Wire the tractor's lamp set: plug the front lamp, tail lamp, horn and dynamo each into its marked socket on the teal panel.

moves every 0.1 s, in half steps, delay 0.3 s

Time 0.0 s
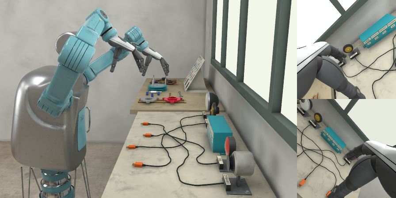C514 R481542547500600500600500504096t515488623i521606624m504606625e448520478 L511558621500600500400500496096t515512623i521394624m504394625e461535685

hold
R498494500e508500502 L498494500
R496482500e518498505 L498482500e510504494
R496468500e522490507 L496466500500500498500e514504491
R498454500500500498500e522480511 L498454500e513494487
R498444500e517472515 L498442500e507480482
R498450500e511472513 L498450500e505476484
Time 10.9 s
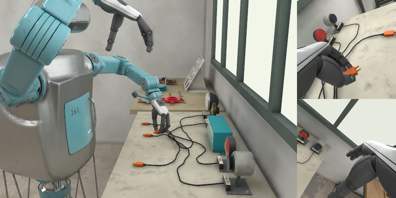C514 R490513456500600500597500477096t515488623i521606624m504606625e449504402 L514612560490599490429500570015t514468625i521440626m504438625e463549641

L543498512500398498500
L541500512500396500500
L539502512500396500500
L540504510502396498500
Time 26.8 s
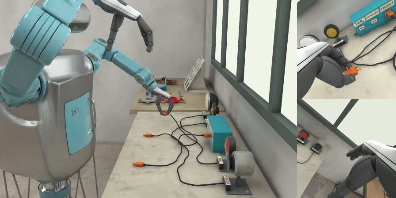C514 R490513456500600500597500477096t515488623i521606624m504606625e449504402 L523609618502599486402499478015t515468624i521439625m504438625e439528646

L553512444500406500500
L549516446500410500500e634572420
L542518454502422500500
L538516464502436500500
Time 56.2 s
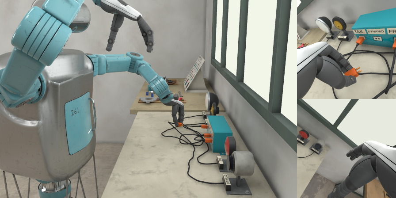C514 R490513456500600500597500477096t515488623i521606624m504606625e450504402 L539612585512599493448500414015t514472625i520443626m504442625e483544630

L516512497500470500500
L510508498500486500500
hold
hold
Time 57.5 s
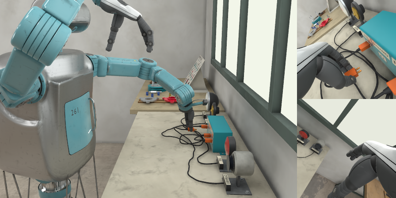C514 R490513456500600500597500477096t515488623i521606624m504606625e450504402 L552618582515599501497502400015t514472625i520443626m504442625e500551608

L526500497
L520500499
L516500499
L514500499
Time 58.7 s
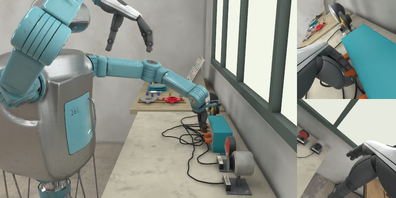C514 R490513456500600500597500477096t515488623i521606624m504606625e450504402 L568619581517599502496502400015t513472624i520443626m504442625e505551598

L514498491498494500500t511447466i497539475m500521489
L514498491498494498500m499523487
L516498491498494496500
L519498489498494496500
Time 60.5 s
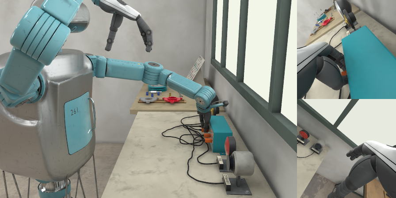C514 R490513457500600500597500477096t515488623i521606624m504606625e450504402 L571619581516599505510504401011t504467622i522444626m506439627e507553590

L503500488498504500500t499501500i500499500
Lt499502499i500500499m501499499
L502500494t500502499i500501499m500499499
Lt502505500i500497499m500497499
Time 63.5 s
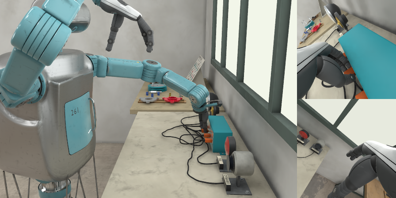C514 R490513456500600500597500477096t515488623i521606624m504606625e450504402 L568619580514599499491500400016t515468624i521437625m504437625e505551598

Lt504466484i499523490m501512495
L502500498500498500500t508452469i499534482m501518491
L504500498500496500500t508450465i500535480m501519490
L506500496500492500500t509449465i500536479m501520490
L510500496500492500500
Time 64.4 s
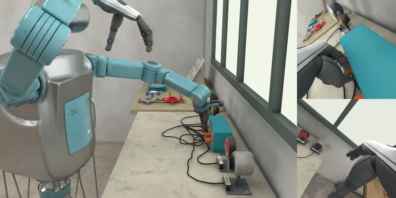C514 R490513457500600500597500477096t515488623i521606624m504606625e450504402 L569619580513599500497501400013t513466624i522439625m510437625e506552596

L521502487498496498500t513451465m494521490
L523502487498496498500
L523502487498498498500
Lt518452467m503524489
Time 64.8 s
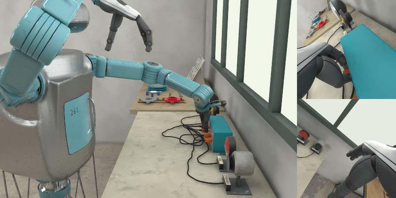C514 R489513457500600500597500477096t515488623i521606624m504606625e450504402 L570619580513599502503501400012t509465623i522439625m510436625e506553593

L515502489498502498500
hold
hold
L516502491498500498500
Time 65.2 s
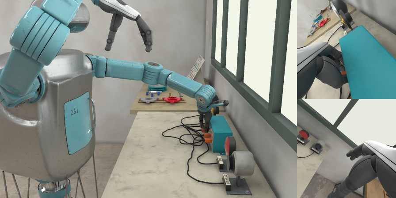C514 R489513457500600500597500477096t515488623i521606624m504606625e450504402 L571619580513599502506501400012t504464622i521439625m500435625e507553590

L519502489
L521502489498498498500
L523502489
hold
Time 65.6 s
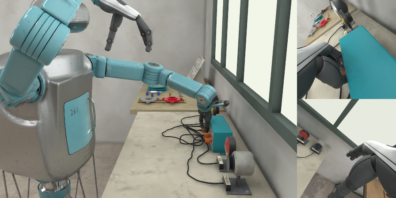C514 R489513457500600500597500477096t515488623i521606624m504606625e450504402 L571619580513599503507502400012t504464622i521439625m500435626e507553589

L521502489496502496500
hold
hold
L525502489
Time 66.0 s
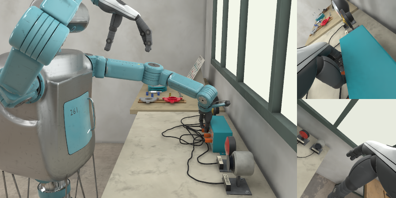C514 R489513457500600500597500477096t515488623i521606624m504606625e450504402 L572619580512599503509502400012t503464622i521439625m500435626e508553587

L527502489498500496500
L529502489
L531502489496500496500
hold
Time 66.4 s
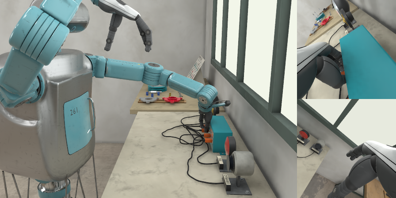C514 R489513457500600500597500477096t515488623i521606624m504606625e450504402 L572619580512599503510502401012t503464622i520439625m499435626e508554587

hold
hold
L519502489t519456473i499531483m506521490e502490500
L510502490t518461479i500528487m505519492
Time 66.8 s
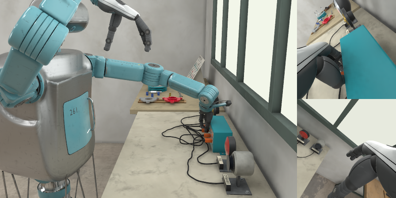C514 R489513457500600500597500477096t515488623i521606624m504606625e450504402 L572619580512599503513502401012t502464621i520440625m499435626e508554585

L502502492t517464482i499525488m503518493
L494502492t512473489i499519492m501513495
L494502492t504490498i500507498m501505499
Lt498500499i499500500m500499500
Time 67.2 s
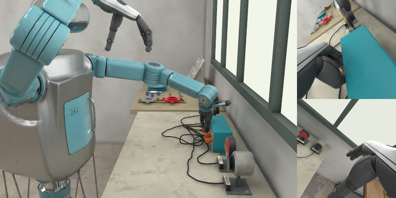C514 R490513457500600500597500477096t515488623i521606624m504606625e450504402 L572619580513599503512501401012t503463622i520439625m503434626e508553587

Lt498500499i500500499
Lt498501499i500500499m500498499
Lt499502499i500500499m500498499
Lt502507500i500496500m500495499
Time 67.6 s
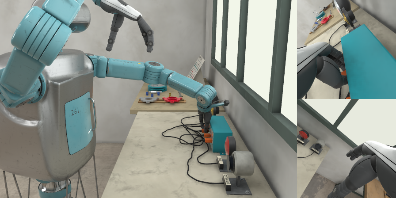C514 R490513456500600500597500477096t515488623i521606624m504606625e450504402 L571619579514599502511501401015t504465622i521437625m504433627e508552590

Lt507509502i500494500
Lt509507503i500494501m500498500
L492500502500498500500t508503502i500497500m500502500
L484502503500496500500t505501501i500501500m500504500
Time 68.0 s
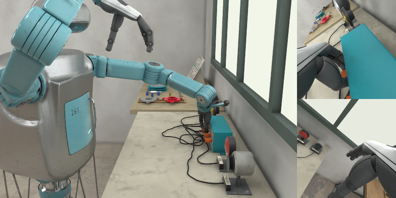C514 R490513456500600500597500477096t515488623i521606624m504606625e450504402 L571619579514599502511500401021t503468621i521434625m504430626e507552590

L480502505500494500500t503500500i500503500
L478500505500494500500t502500500
L478500505500492500500
L478500505500492500500
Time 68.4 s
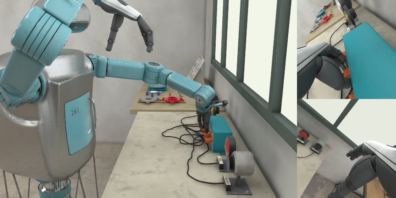C514 R490513456500600500597500477096t515488623i521606624m504606625e450504402 L568619579514599502513500401030t513475624i521430625m504430625e507552591

L480502503
L484502501500498502500
hold
L498500502500498500500
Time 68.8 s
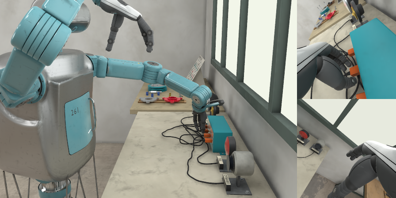C514 R490513456500600500597500477096t515488623i521606624m504606625e450504402 L564619580514599502518500402029t515475624i521431625m504431625e506553595

Lt500498500i500503500m500503500
Lt500496500i500505500m500505500
Li500505500m500505500
Lt500496500i500506500m500505500
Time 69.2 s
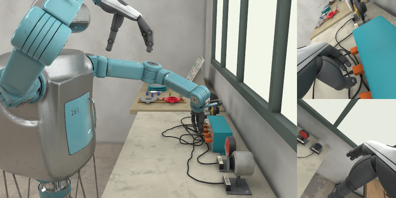C514 R490513456500600500597500477096t515488623i521606624m504606625e450504402 L562619580514599503519500402028t515475624i521432625m504431625e505553596

Lt500496500i500506500m500505500
Li500506500m500505500
Lt500497500i500506500m500506500
Lt500496500i500506500m500506500
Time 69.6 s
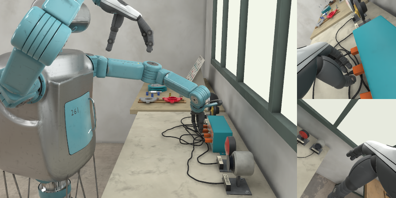C514 R490513456500600500597500477096t515488623i521606624m504606625e450504402 L562619580514599503519500402017t515470624i521438626m504438625e505553596

Lt500496500i500501499m500506499
Lt500496500i500500499m501506499
L502500498t501500500m501506499
Lm500506499
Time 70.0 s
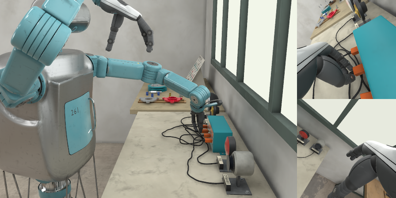C514 R490513456500600500597500477096t515488623i521606624m504606625e450504402 L562619580514599503519500402007t515466624i521444626m504444626e505553596

Lm500507499
Lt501493498i500503499m500503498
Lt501485496i499508498m501505497
Lt501491498i500504499m501503498
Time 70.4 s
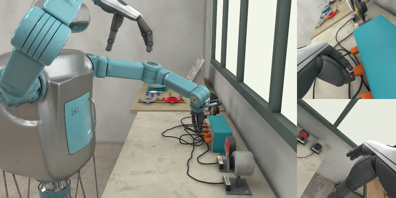C514 R490513456500600500597500477096t515488623i521606624m504606625e450504402 L562619580514599503519500402006t515467625i521444625m504448626e505553596

hold
Lt501493498
Li500502499
hold
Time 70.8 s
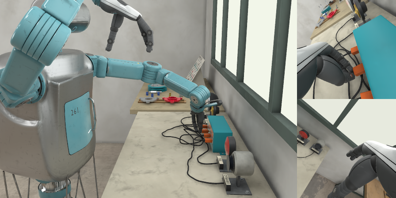C514 R490513456500600500597500477096t515488623i521606624m504606625e450504402 L562619580514599503519500402002t515464624i521447625m504447626e505553596

hold
L508500500
L512500501
L514500501
L516500499
L518500497
L520498497
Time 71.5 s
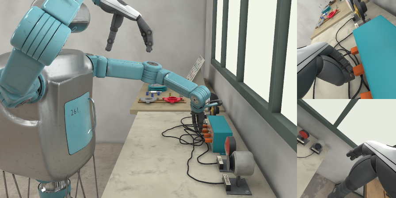C514 R490513456500600500597500477096t515488623i521606624m504606625e450504402 L562619580513599503519500402002t515464624i521447624m504447627e506553595

L522498497
L520500497
hold
hold
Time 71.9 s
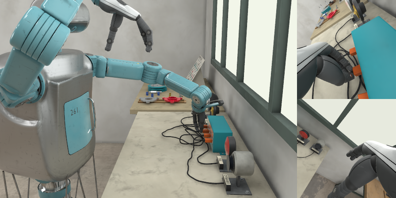C514 R490513456500600500597500477096t515488623i521606624m504606625e450504402 L564619580513599503519500402002t514463624i521446625m504446627e506553594

hold
hold
L512500497
L510500496
L508502496
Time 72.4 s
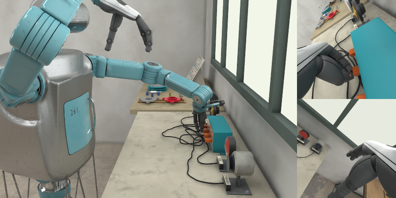C514 R489513456500600500597500477096t515488623i521606624m504606625e450504402 L564619580512599503519501402002t513462624i521446625m504445627e506553593

hold
L508500496
hold
hold
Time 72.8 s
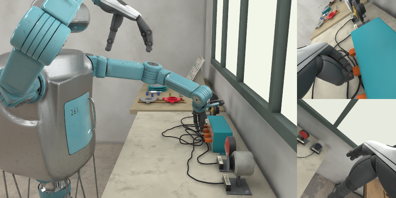C514 R490513456500600500597500477096t515488623i521606624m504606625e450504402 L564619580513599503519501402002t514462624i521446625m504445627e506553594

hold
L506502496
L504502496
L502502496
L500502496
L500502496
hold
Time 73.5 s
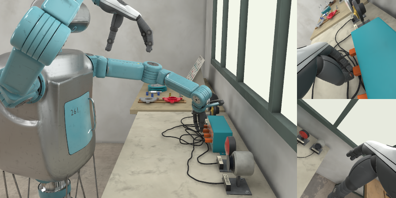C514 R490513456500600500597500477096t515488623i521606624m504606625e450504402 L564619580513599503519500402002t514462624i521446625m504445627e506553595

L500500498m500507497
hold
hold
Lm500506497
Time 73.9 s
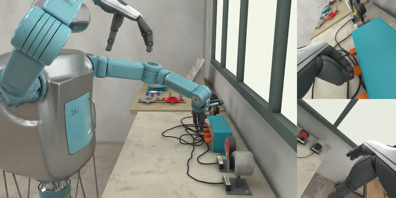C514 R490513456500600500597500477096t515488623i521606624m504606625e450504402 L563619580514599503519500402001t515462624i521446625m504445627e506553595

Lt501499499i500498500m500502497
Lt500506500i500491501m500494498
Lt500511501i500487501m500488499
Lt500512501i500488501m500489499
L500500500
Lt500503500i500498500m500498500
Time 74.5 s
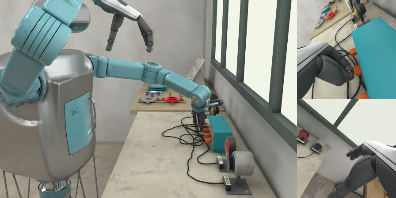C514 R490513456500600500597500477096t515488623i521606624m504606625e450504402 L563619580514599503519500402005t515463623i521444625m504443626e506553595

hold
L500498500t500502500i500498500m500498500
L498486498500502500500t500507500i500493500m500493500
L496470496500504500500t500513500i500487500m500487500
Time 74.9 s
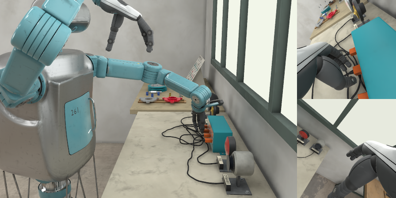C514 R490513456500600500597500477096t515488623i521606624m504606625e450504402 L563619580514599503519500402027t515474624i521432626m504432625e506553595

L487450487500508500500t500516500i500485500m500485500e499470516
L475436477500512500500i500489500m500489500e497460522
L456432458500516500500
L440438445500520502500e497464514
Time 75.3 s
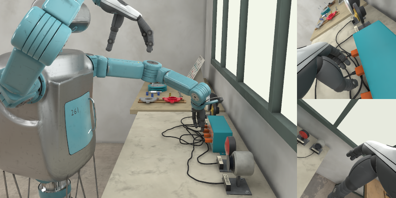C514 R490513456500600500597500477096t515488623i521606624m504606625e450504402 L563615579514599502517500401046t515483624i521423626m504423625e506552596

L427450441500522502500e498452510
L420462446500520500500e500444500
L424478458500516502500e498446500
L433488473500512502500e498456496
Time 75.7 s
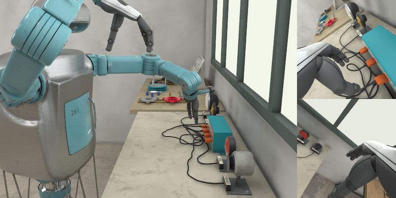C514 R490513456500600500597500477096t515488623i521606624m504606625e450504402 L553601570515599500504500400062t515492624i521415626m504415625e505544600

L449496488500508502500e496470502
L466498496500506502500e496482504
L482500499e498490502
Le500494498
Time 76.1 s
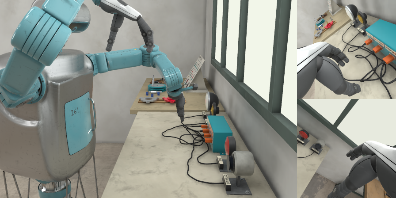C514 R490513456500600500597500477096t515488623i521606624m504606625e450504402 L538597562515599499493500400063t515492624i521415626m504415625e504533601

hold
hold
hold
hold
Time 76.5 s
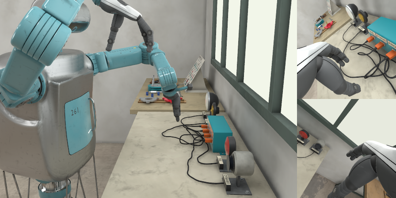C514 R490514456500600500597500477096t515488623i521606624m504606625e450504402 L534597562514599499491500400063t515492624i521415626m504415625e504530602

hold
hold
hold
hold
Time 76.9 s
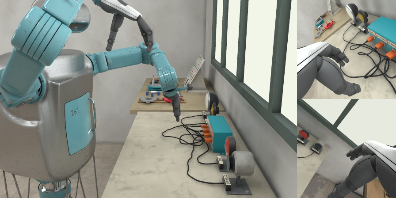C514 R490513456500600500597500477096t515488623i521606624m504606625e450504402 L534596562514599499491500400063t515492624i521415626m504415625e504530602

hold
hold
hold
hold
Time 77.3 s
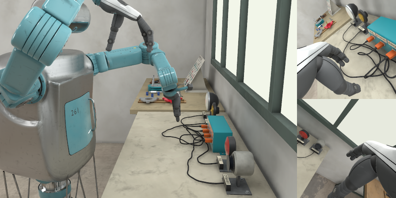C514 R490513456500600500597500477096t515488623i521606624m504606625e450504402 L534596562514599499491500400063t515492624i521415626m504415625e504530601

done
